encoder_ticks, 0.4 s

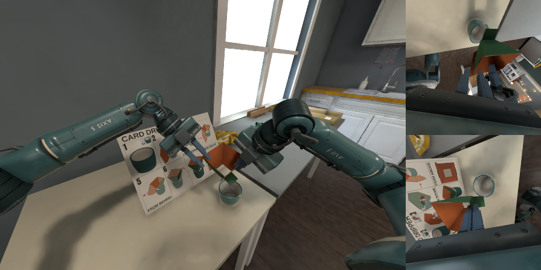R joints 61 60 -36 135 -102 100 126, 400 -220 1010, 45 17 -88, -77 -42 -48, 1. L joints 90 12 -73 81 -62 78 82, 417 -112 1041, -31 -60 -74, 30 -80 52, 18. Torso joints 329. Base. Camera 117 -25 1285, 85 -24 -46, -27 -96 0
2746,2733,1638,3580,891,3184,3478,1,3070,2180,1219,2967,1342,2934,2982,18,329,0,0,2048

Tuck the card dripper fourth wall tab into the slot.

2699,2760,1638,3580,881,3184,3633,0,3077,2255,1242,3020,1369,2967,2981,18,329,0,0,2048
